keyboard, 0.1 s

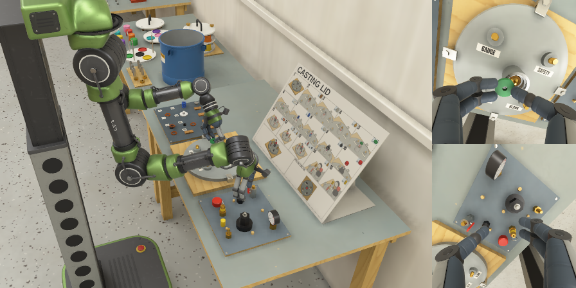R 107 1022 1090, 0 100 0, -48 0 -88, 50, tips 0 -34 145, 12 33 147, -12 33 147. L -5 1065 1435, 3 100 -4, 59 -4 -80, 19, tips 0 19 129, 12 -17 131, -12 -17 131. Base. Camera 1987, 0 60 80, 100 -1 0

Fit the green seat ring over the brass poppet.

L> d1 s1 x15 index 0 0 1 middle 0 1 0
